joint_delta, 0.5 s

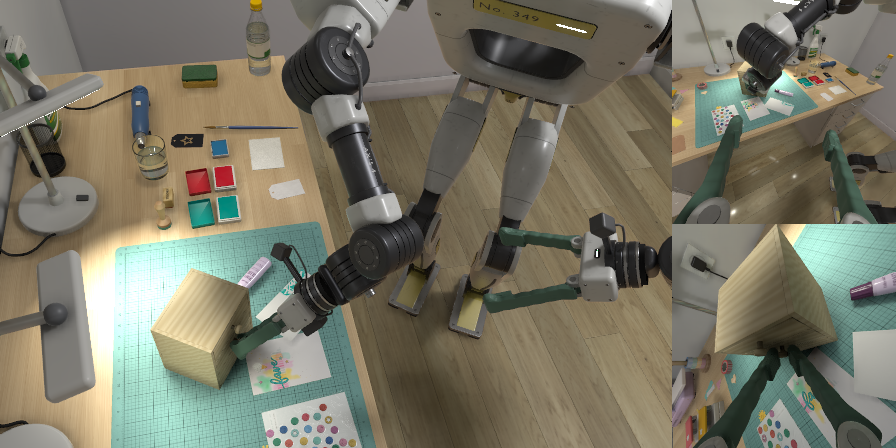R joints 125 -2 -128 58 -79 -23 76, 771 -264 69, 44 -59 -67, -85 -2 -53, 13. L joints 89 42 -40 108 -66 13 -122, 580 86 259, 7 -88 -48, -100 -6 -5, 124. Torso joints 309. Camera 1182 36 993, -60 -22 -77, -39 92 5

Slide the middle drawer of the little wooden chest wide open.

R496488504488497504499499
